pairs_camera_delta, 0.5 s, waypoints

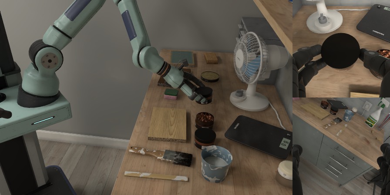R -392 68 729, 88 34 32, 26 22 -94, 152, tips 0 -92 177, 15 90 178, -15 90 178. L 224 -17 1154, 82 50 30, 0 52 -85, 65, tips 0 44 176, 15 -46 178, -15 -40 178. Camera 670, 0 -86 -52

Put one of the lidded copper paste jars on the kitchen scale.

R: position x=+0 y=+0 z=+0 | L: position x=+127 y=+56 z=-121 rotation rx=-0.3 ry=+6.9 rz=+3.8 grip=-15 thumb thumb_x=+0 thumb_y=-14 thumb_z=-2 index index_x=+0 index_y=+14 index_z=-2 middle middle_x=+0 middle_y=+8 middle_z=-1
